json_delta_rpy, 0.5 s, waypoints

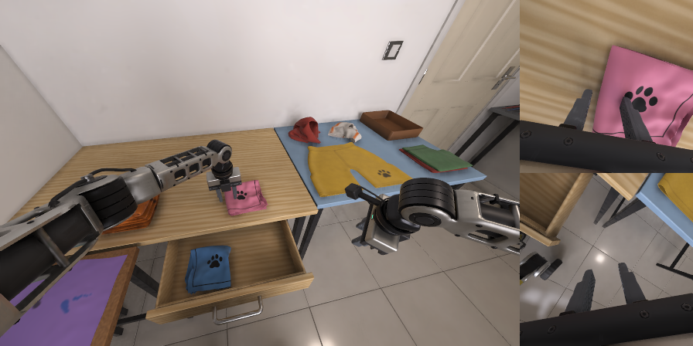R 350 -258 913, 26 0 -96, 83 -51 23, 36. L 554 121 821, 0 0 -100, 26 -96 0, 42. Base. Head 0 42. Camera 124 0 1330, 74 0 -67, 0 -100 0

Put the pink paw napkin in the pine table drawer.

{"right": {"position": {"x": 0.0, "y": 0.1, "z": 0.0}}, "left": {"position": {"x": 0.1, "y": 0.0, "z": -7.1}}, "head": {"pan": -0.1, "tilt": 0.0}}
